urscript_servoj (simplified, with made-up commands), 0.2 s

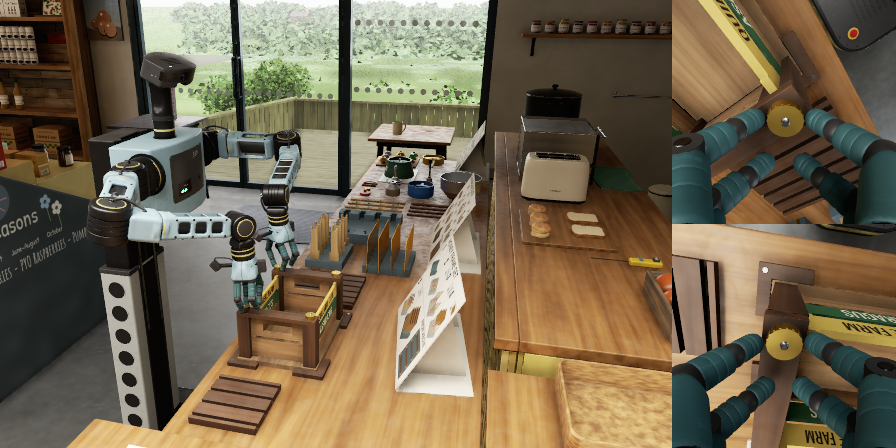R joints 89 73 -102 120 -101 75 131, 418 -285 951, 8 1 -100, -14 99 0, 29, tips 18 -22 131, 19 23 131, -19 14 128, -19 -15 129. L joints 92 12 -104 96 -93 80 -132, 416 -13 949, 5 6 -100, -80 59 0, 29, tips 19 23 131, 19 -22 131, -19 -15 129, -19 15 128. Torso joints 754. Base. Camera 949 -1544 1676, -22 91 -35, 97 24 0
right: servoj([1.5465, 1.2712, -1.7773, 2.1019, -1.7542, 1.3107, 2.2843])
right: rq_move(189)
right: set_thumb([0.018, -0.022, 0.131])
right: set_index([0.019, 0.023, 0.131])
right: set_middle([-0.019, 0.014, 0.128])
right: set_ring([-0.019, -0.015, 0.129])
left: servoj([1.5972, 0.2040, -1.8155, 1.6763, -1.6297, 1.3881, -2.2959])
left: rq_move(190)
left: set_thumb([0.019, 0.023, 0.131])
left: set_index([0.019, -0.022, 0.131])
left: set_middle([-0.019, -0.015, 0.129])
left: set_ring([-0.019, 0.015, 0.128])
set_torso([0.754])
set_base([0.000, 0.000, 0.0000])

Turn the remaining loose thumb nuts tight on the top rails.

right: servoj([1.5365, 1.2716, -1.7654, 2.0981, -1.6992, 1.2936, 1.6040])
right: rq_move(187)
right: set_thumb([0.018, -0.023, 0.131])
right: set_index([0.019, 0.024, 0.131])
right: set_middle([-0.019, 0.020, 0.130])
right: set_ring([-0.019, -0.021, 0.130])
left: servoj([1.5812, 0.2062, -1.7980, 1.6735, -1.5929, 1.4269, -1.6441])
left: rq_move(186)
left: set_index([0.019, -0.023, 0.131])
left: set_middle([-0.019, -0.019, 0.130])
left: set_ring([-0.019, 0.019, 0.129])
set_base([0.000, 0.000, 0.0004])
